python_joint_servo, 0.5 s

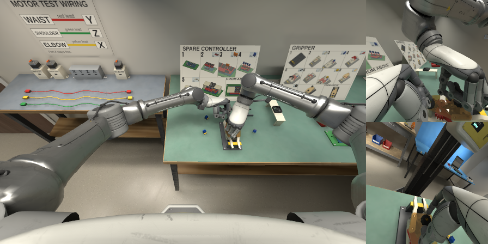R joints 47 52 -56 99 106 -93 -100, 495 -240 917, -4 2 -100, -87 49 5, 16, tips 16 28 122, 18 73 124, 7 47 80, -11 43 71. L joints 55 13 -65 74 101 -33 -13, 568 -224 930, -39 -51 -77, -48 82 -31, 0, tips 22 -48 87, 18 -53 135, 7 -47 80, -11 -43 71. Torso joints 843. Base. Head 0 55. Camera 125 -1 1531, 57 0 -82, 0 -100 0
right.servo_j([0.816, 0.908, -0.983, 1.731, 1.855, -1.620, -1.737])
right.gripper.move(0.016)
right.move_thumb(0.016, 0.028, 0.122)
right.move_index(0.018, 0.073, 0.124)
right.move_middle(0.007, 0.047, 0.080)
right.move_ring(-0.011, 0.043, 0.071)
left.servo_j([0.968, 0.228, -1.134, 1.294, 1.758, -0.569, -0.233])
left.gripper.move(0.000)
left.move_thumb(0.022, -0.048, 0.087)
left.move_index(0.018, -0.053, 0.135)
left.move_middle(0.007, -0.047, 0.080)
left.move_ring(-0.011, -0.043, 0.071)
torso.move(0.843)
base.move(0.000, 0.000, 0.000)
head.move(0.001, 0.959)

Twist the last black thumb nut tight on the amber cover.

right.servo_j([0.788, 0.930, -0.957, 1.742, 1.862, -1.557, -1.654])
right.gripper.move(0.000)
right.move_thumb(0.017, 0.033, 0.122)
right.move_index(0.018, 0.066, 0.123)
right.move_middle(0.007, 0.047, 0.079)
left.servo_j([0.966, 0.218, -1.136, 1.274, 1.757, -0.571, -0.241])
left.move_thumb(0.023, -0.047, 0.087)
left.move_index(0.015, -0.066, 0.137)
base.move(0.000, 0.000, -0.001)
head.move(0.003, 0.959)
